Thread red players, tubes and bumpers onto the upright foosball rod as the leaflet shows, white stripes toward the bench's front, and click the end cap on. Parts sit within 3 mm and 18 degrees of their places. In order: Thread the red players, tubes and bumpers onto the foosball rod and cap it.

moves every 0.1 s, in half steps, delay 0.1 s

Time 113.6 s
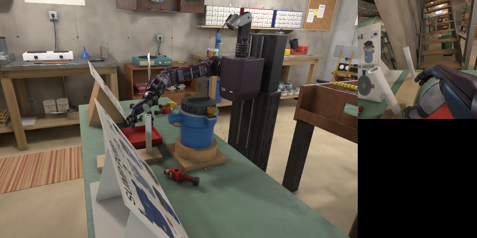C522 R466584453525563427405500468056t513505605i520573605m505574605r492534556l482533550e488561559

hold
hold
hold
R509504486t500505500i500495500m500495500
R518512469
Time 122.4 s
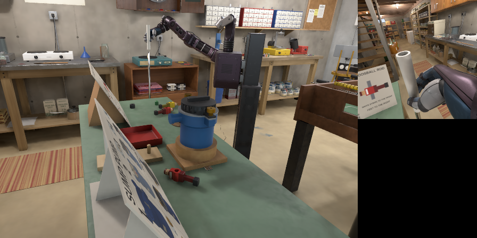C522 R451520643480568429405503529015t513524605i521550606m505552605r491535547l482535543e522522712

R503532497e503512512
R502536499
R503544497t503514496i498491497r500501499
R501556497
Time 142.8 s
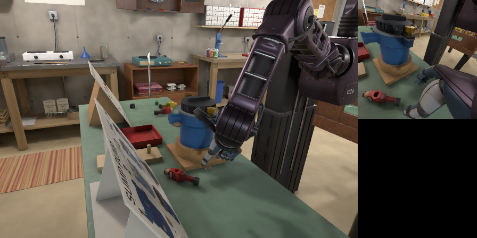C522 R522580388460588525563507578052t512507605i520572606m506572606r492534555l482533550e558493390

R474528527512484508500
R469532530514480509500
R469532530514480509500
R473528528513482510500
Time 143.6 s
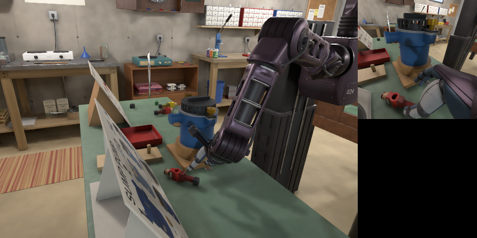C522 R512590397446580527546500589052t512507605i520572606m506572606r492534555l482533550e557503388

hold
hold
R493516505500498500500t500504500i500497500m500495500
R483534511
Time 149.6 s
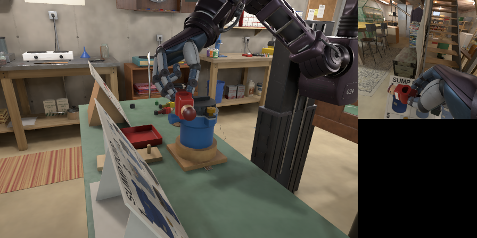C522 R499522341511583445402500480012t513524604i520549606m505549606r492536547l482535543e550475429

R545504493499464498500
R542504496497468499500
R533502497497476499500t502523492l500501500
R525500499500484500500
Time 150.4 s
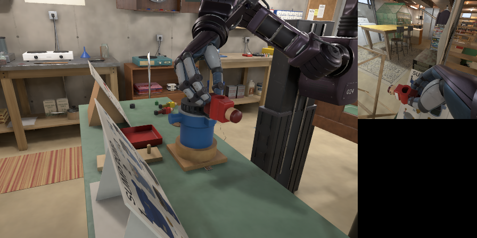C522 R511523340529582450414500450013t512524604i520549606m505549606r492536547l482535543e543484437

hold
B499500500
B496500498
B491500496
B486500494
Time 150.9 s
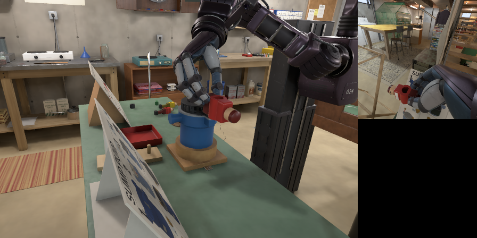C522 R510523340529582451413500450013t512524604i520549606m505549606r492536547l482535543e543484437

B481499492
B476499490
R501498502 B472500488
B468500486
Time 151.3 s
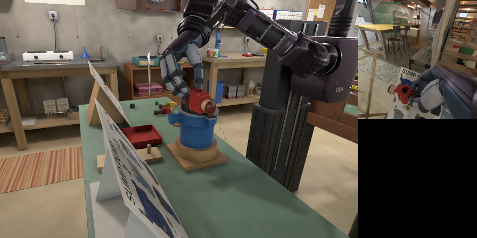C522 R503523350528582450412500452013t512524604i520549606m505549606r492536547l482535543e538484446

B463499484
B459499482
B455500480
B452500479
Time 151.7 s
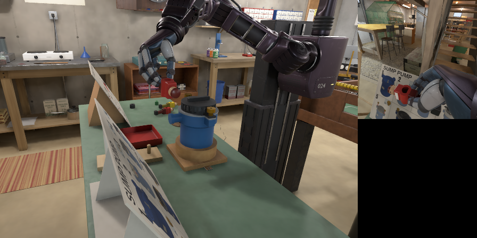C522 R488523372525582448410500457013t512524604i520549606m505549606r492536547l482535543e530484464

B447499477
B445499476
B441499475
B438500474
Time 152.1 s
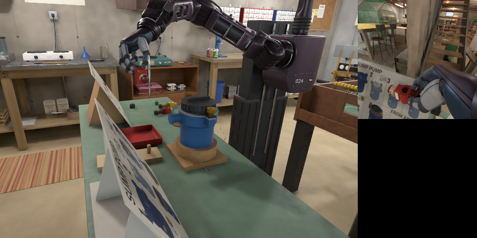C522 R471523402521582447407500463013t512524604i520549606m505549606r492536547l482535543e519484490

B436500472
B435500471
B432500470
B430500470
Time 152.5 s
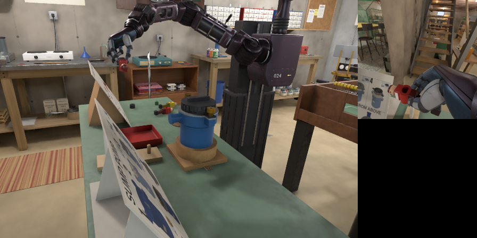C522 R452523440517582445404500471013t512524604i520549606m505549606r492536547l482535543e507484523

B431499470
B429499470
B428500469
B427500468
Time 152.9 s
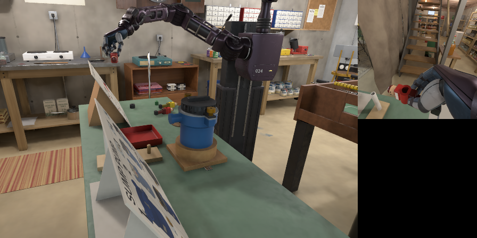C522 R436523483512582444402500479013t512524604i520549606m505549606r492536547l482535543e498484560

B428500468
B429500469
B430500470
B431500470
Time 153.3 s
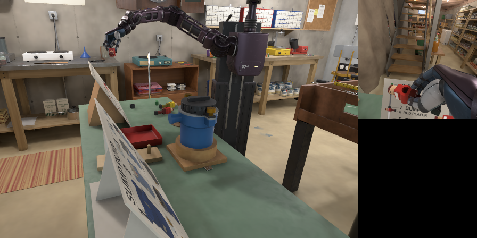C522 R423523529507582443401500488013t512524604i520549606m505549606r492536547l482535543e492484600

B432500471
B433500471
B436499472
B438499473
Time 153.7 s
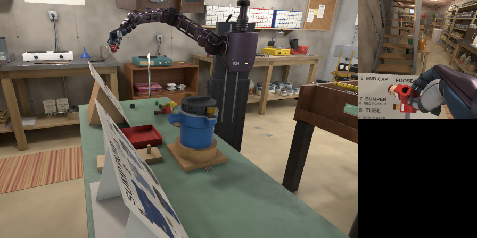C522 R415523573502582443400500497013t512524604i520549606m505549606r492536547l482535543e490484637

B441500475
B444500476
B446499476
B451499478
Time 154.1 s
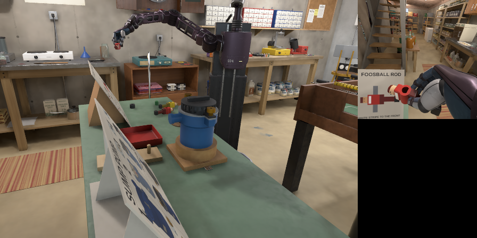C522 R411523610498582443400500504013t512524604i520549606m505549606r492536547l482535543e491484671

B453500480
B458500482
B461499483
B466499485
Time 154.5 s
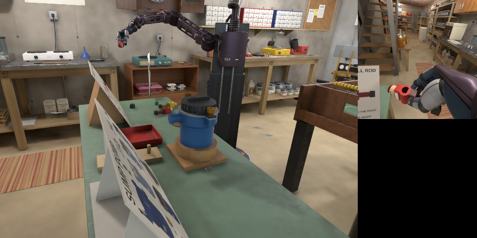C522 R410523640494582443401500510013t512524604i520549606m505549606r492536547l482535543e493484696

B470499487
B475500489
B480500491
B484500494
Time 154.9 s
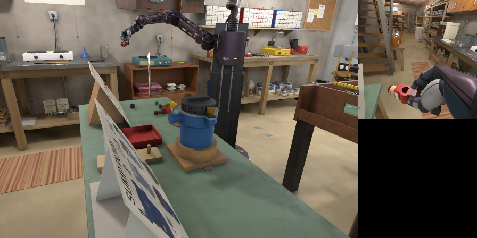C522 R410523659492582443401500514013t512524604i520549606m505549606r492536547l482535543e495484713

Ri497487495m500489495 B489499496
B494500497
hold
hold
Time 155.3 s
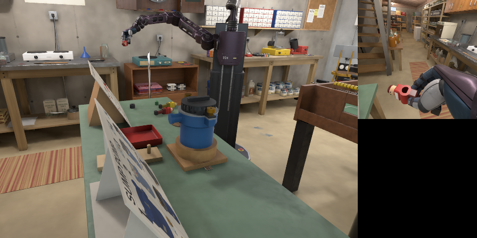C522 R410523665491582443401500515013t512524604i519549606m506549606r492536547l482535543e496484720

hold
hold
hold
R510500492500492500500
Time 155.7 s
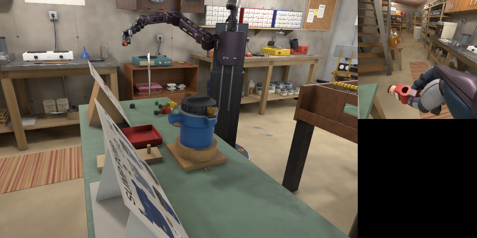C522 R410523665491582443401500515013t512524604i519549606m506549606r492536547l482535543e496484720

R520500481500484500500
R534502471498476501500
R542502466498470501500
R552504462497464499500
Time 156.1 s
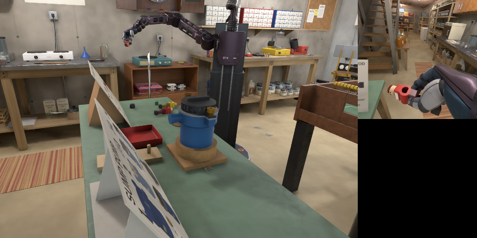C522 R415524661498582442400500503013t512524604i519549606m506549606r492536547l482535543e496486722

R557502460497462499500
R561502458496462500500
R565500457496464500500
R565500459497468499500
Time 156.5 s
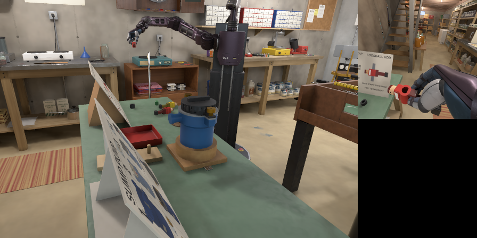C522 R426524654513580442403500478013t512524604i519549606m506549606r492536547l482535543e496493726

R561498465497474499500
R548498474497482499500
R535500484499490498500
R520500492
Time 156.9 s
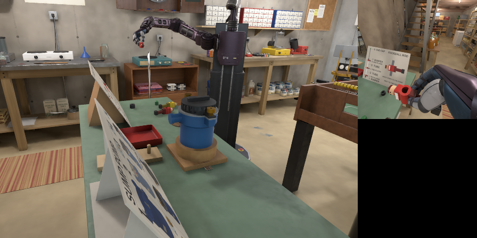C522 R437524648523579443407500462013t512524604i519549606m506549606r492536547l482535543e497496729

R509500496500498500500
hold
R501500497
hold
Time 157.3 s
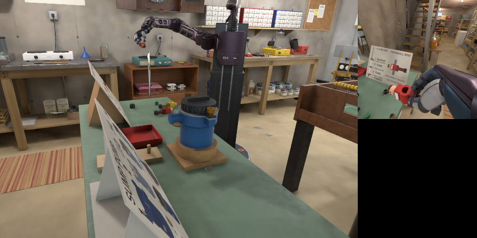C522 R439524647524579444408500461013t512524604i519549606m506549606r492536547l482535543e497496729

hold
hold
Ri499488495
R500498496
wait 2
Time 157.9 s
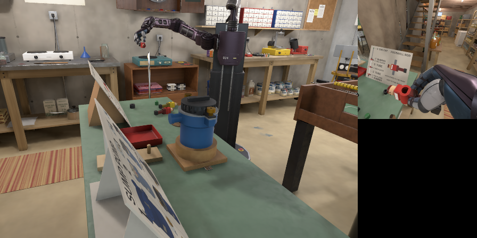C522 R439524647524579444408500461013t512524604i520548605m506549606r492536547l482535543e497496729

hold
R523500497502502499500
R541502494502504499500
R550504495504506499500t504523492m498488494
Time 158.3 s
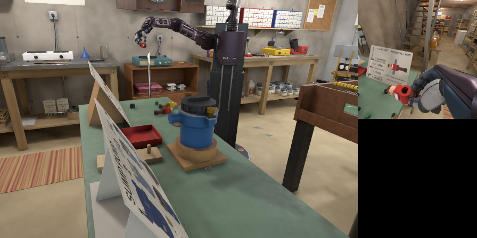C522 R441524647523579444408501462012t512524604i521548605m507549606r492536547l482535543e498495729

R547508494506508498500
R531518496504506499500
R516528496
R503532497
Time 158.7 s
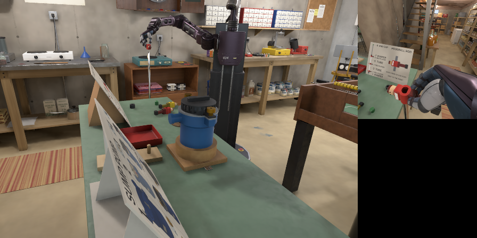C522 R448527646522581445406502466013t512524605i521548605m506549606r492536547l482535543e503489731

R501532497
R503532497
R504534499
R504546499
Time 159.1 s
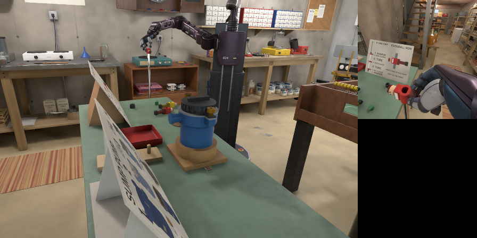C522 R448534646522580445406502466013t512524605i521548605m506549606r492536547l482535543e503490731

R501562497
R501584497
R501602497
R504610499e468496463
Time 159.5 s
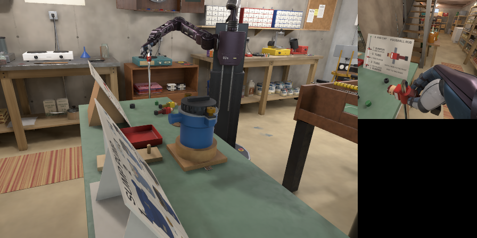C522 R448548646522580445406502466013t513523605i521548605m506549606r492536547l482535543e500492730

R503610497e456476434
R503610497e446472408
R502610499e441498407
R502612499e445532427
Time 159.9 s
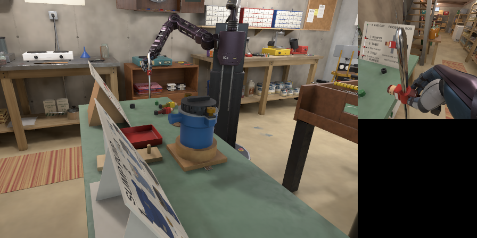C522 R449570646522580445406502466013t513524605i521548605m506549606r492536547l482535543e492489718

R502610499
R502610499
R502608499
R502610499
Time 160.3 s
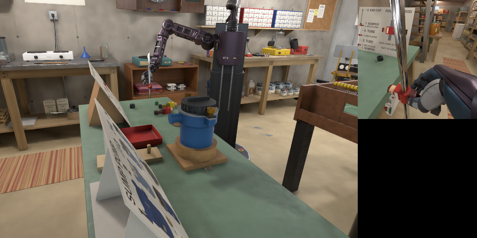C522 R449593646522580445406502466013t513523605i521548605m506549606r492536547l482535543e482499706

R502610499
R502610499
R502612499
R502610499
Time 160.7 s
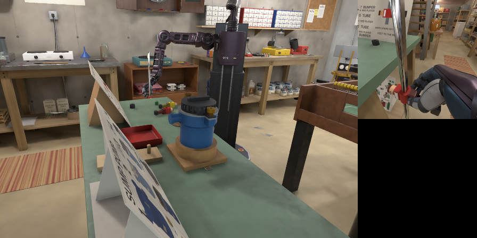C522 R448616646522580445406502466013t513523605i521548605m506549606r492536547l482535543e476516697

R502610499t504524491
R501602497
R501592497
R502572499
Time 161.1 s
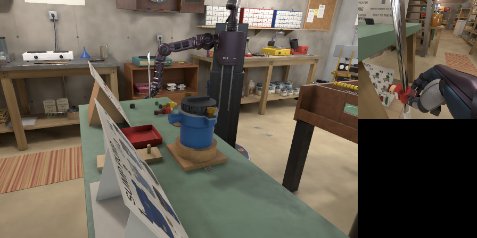C522 R449637646522580445406502465013t513524605i521549605m506549606r492536547l482535543e476537687

R502554499
R502538499
R501526497
R501514497
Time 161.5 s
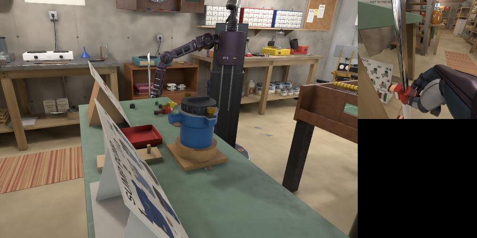C522 R449648646522580445406502466013t513524605i521549606m506549606r492536547l482535543e480550683

hold
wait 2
Rt502512497i498494498m500494498
R502498499t501500500i500500501m500499500
Rt500498500i500502500m500502500
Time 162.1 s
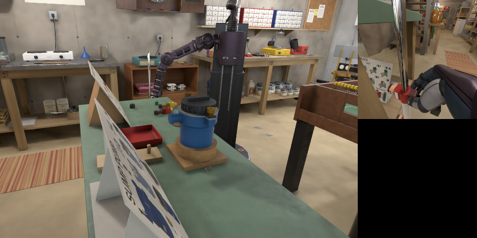C522 R449649646522580445406502466013t513523605i520549606m506549606r492536547l482535543e481552682

Rt500496500i500504500m500504500
Rt500491499i501512499m500513499r500500501l500500501
Rt500479499i500524499m500525499r500499504l500498504
Rt500485499i500520499m499520499r500499503l500499503
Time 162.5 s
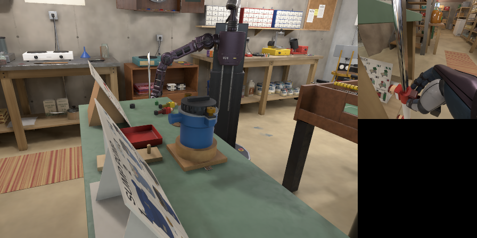C522 R449649646522580445406502466022t513519605i520553606m506554606r492536547l482535543e481552682

Rt500491500r500498505l501498505
Rt499499500r500500503
Rr500501503
Rt500501500r500500502
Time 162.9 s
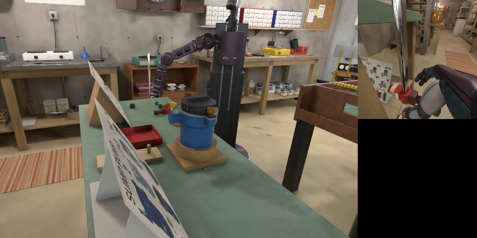C522 R449649646522580445406502466056t513504604i520573605m505573605r492534553l482533548e481552682

Rr500499502l500500501
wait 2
R494492507
R481480518500502500500
R458466530500506500500
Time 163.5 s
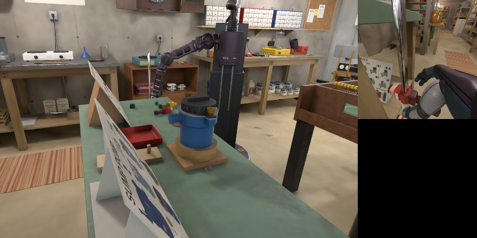C522 R448649647522580445406502466056t513505604i520573605m505574605r492534555l482533550e480552683

R430458535498510501500
R410448529497514499500
R406440518497516499500
R411426503497518499500
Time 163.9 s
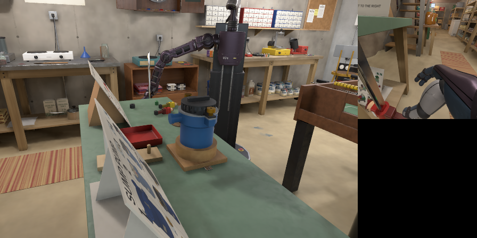C522 R435641653519580443404502472056t513505604i520573605m505574605r492534555l482533550e479548685

R421416491496518501500
R434406479496518501500
R445400470496516501500
R455394464498514501500
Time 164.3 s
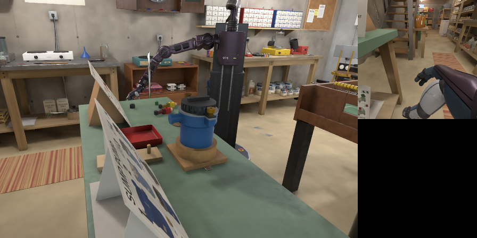C522 R420628652513579439402502482056t513505604i520573605m505574605r492534555l482533550e476539686

R465394462497512499500
R475392458496512500500
R481390454496510501500
R489392451496508501500
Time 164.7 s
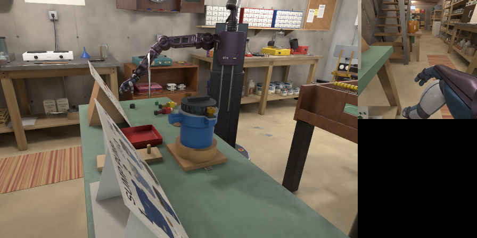C522 R410604644506577437400502493056t513505604i520573605m505574605r492534555l482533550e475524691

R495392450496508500500
R501394448496508500500e506448510
R504392445496508501500e506444500
R509396442498506501500e504446490
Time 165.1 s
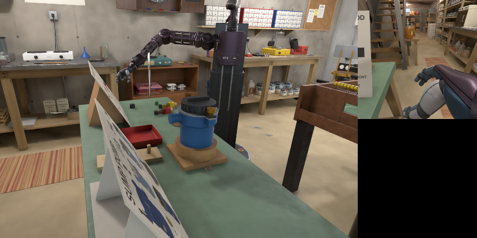C522 R408583634502575434400502499056t513505604i520573605m505574605r492534555l482533550e476513696

R515398440496504501500e505454491
R519400439496504500500e506464493
R520398436e505478496
R523402435496502500500
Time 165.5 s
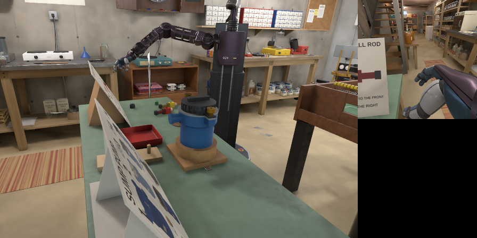C522 R409562622498574433400501504056t513505604i520573605m505574605r492534555l482533550e477504695

R526402431496502501500
R530406430496502501500
R533412426496502501500
R537418425496500500500
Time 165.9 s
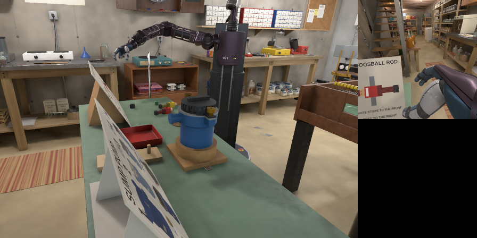C522 R414542609497573432400501505056t513505604i520573605m505574605r492534555l482533550e477502693

R538426427494500500500e493502455
R540438423494498500500e505460448
R551450413494494502500e512438439
R558474408494492502500
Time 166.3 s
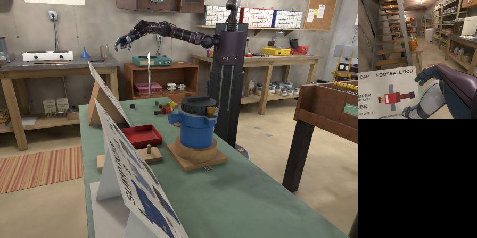C522 R421528594497571430400501506056t513505604i520573605m505574605r492534555l482533550e477501685

R553504418494490500500
R542524438494490500500
R527530461
R517522478496496501500
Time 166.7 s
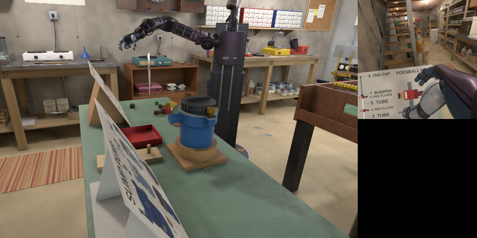C522 R431527578500569428400501500056t513505604i520573605m505574605r492534555l482533550e479494673

hold
hold
R503498501
hold
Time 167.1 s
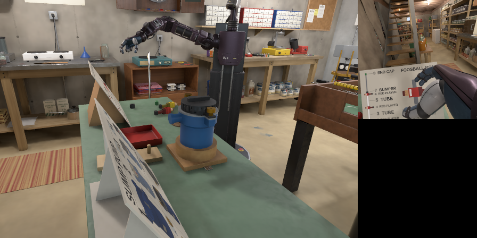C522 R433530575501568427400500498056t513505604i520573605m505574605r492534555l482533550e479494671

hold
B503501500
B509503499
B517505499
B525507498
